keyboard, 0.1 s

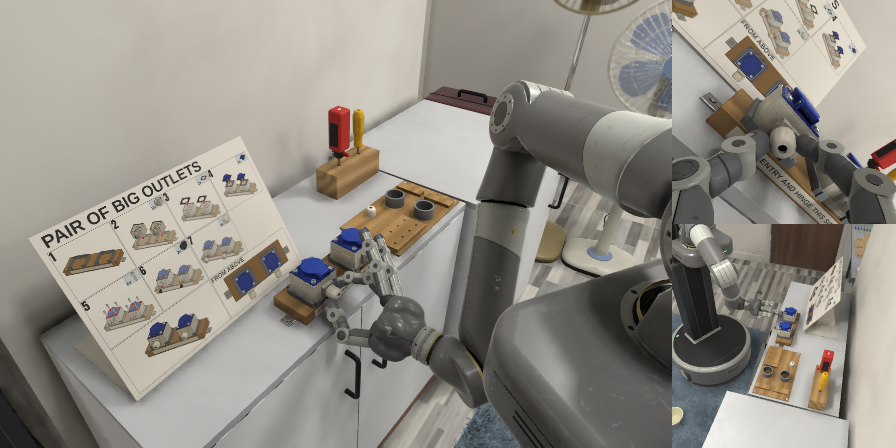R 1 623 646, -77 0 64, 43 -73 52, 22, tips 0 -25 176, 30 123 158, 0 20 178, -30 125 157. Base. Camera 674, 0 58 81, 100 1 0

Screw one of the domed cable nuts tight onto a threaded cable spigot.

> f1 k7 e2 j7 x15 thumb 0 -2 0
